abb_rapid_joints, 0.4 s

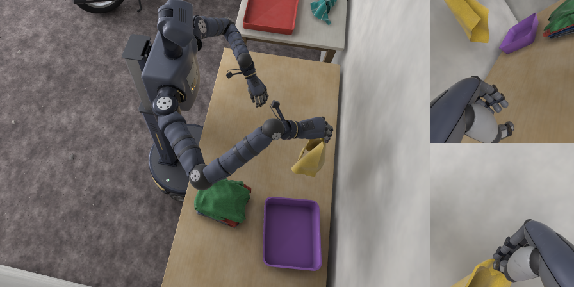R joints 91 54 -58 92 69 -54 20, 673 -257 1307, 55 19 -82, 77 27 58, 0, tips 14 37 125, 21 49 125, 4 51 126, -13 47 122, -27 49 110. L joints 27 49 -49 134 39 -56 20, 411 74 928, 16 -19 -97, -64 73 -25, 24, tips 15 -27 124, 21 -67 126, 4 -66 125, -13 -67 122, -27 -69 109. Torso joints 720. Base. Camera 441 -902 2382, -11 44 -89, 98 21 -2
T_ROB_R: MoveAbsJ [91.2,54.1,-57.7,91.9,69.4,-54.1,19.7], vmax, fine, tool0;
T_ROB_R: g_MoveTo 0.0;
T_ROB_R: Set_thumb [14.1,36.7,124.9];
T_ROB_R: Set_index [20.8,48.5,125.1];
T_ROB_R: Set_middle [3.5,51.5,126.0];
T_ROB_R: Set_ring [-12.8,47.4,121.8];
T_ROB_R: Set_little [-27.2,48.8,109.7];
T_ROB_L: MoveAbsJ [27.0,49.3,-48.9,134.2,38.7,-55.6,19.8], vmax, fine, tool0;
T_ROB_L: g_MoveTo 24.2;
T_ROB_L: Set_thumb [15.1,-27.2,124.4];
T_ROB_L: Set_index [21.0,-66.6,125.5];
T_ROB_L: Set_middle [3.9,-66.1,125.0];
T_ROB_L: Set_ring [-12.7,-66.7,121.8];
T_ROB_L: Set_little [-27.4,-68.9,109.3];
Set_torso [719.9];
Set_base [0.0,0.0,0.0];

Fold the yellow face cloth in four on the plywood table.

T_ROB_R: Set_thumb [19.4,74.2,105.3];
T_ROB_R: Set_index [18.8,28.6,115.0];
T_ROB_R: Set_middle [4.8,40.3,120.0];
T_ROB_R: Set_ring [-12.8,48.0,121.7];
T_ROB_R: Set_little [-27.1,49.7,109.6];
T_ROB_L: Set_thumb [14.7,-26.4,124.5];
T_ROB_L: Set_index [20.4,-67.1,125.8];
T_ROB_L: Set_middle [3.9,-66.1,124.9];
T_ROB_L: Set_little [-27.3,-69.1,109.3];
